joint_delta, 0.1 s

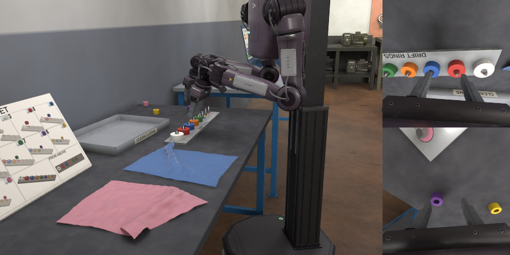R joints -21 4 24 121 3 -87 36, 355 -434 881, 18 -28 -94, 85 53 0, 59. L joints -7 6 -33 117 -25 -88 26, 379 -10 900, 29 -18 -94, 53 85 0, 58. Torso joints 804. Base. Camera 517 1521 1280, -8 -96 -28, -100 9 -3

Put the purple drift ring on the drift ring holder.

R535516533444517506508500 L500500500500500500500500 B500500500
